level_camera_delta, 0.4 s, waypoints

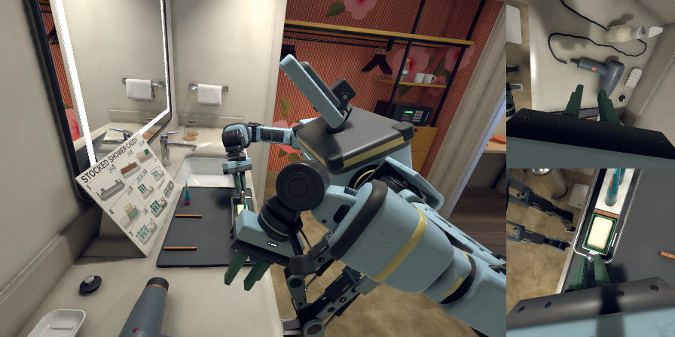R -8 469 822, 24 91 -33, -81 1 -58, 14. L 5 347 293, -40 91 -7, -91 -41 -9, 28. Base. Camera 567, 3 41 91, 100 -8 0

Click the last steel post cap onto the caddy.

R500511500500500500493 L500500500 B500500500
